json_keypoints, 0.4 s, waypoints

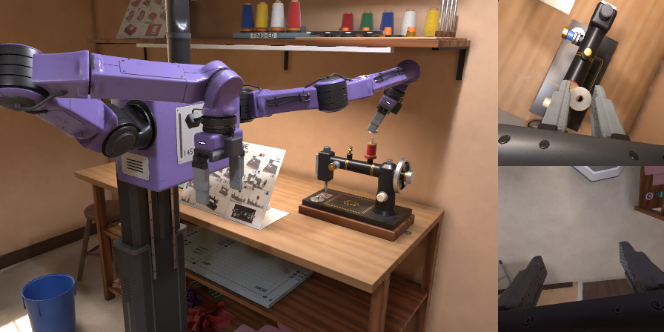R 368 -211 1154, 0 0 -100, 0 100 0, 94. L 376 610 1154, -41 -9 -91, -22 98 0, 29. Base. Camera 887 -813 1445, -57 77 -29, 80 60 1
{"right": {"points": [367.5, -210.4, 1273.9, 367.8, -267.5, 1153.9, 367.6, -153.5, 1153.8]}, "left": {"points": [425.3, 620.5, 1262.6, 370.4, 633.4, 1153.9, 381.1, 585.9, 1153.8]}, "base": [0.0, 0.0, 0.000]}

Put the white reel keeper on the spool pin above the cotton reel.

{"right": {"points": [367.4, -210.2, 1273.7, 367.7, -267.3, 1153.8, 367.5, -153.3, 1153.7]}, "left": {"points": [428.3, 607.6, 1255.8, 376.2, 606.1, 1147.2, 380.4, 586.5, 1147.4]}}
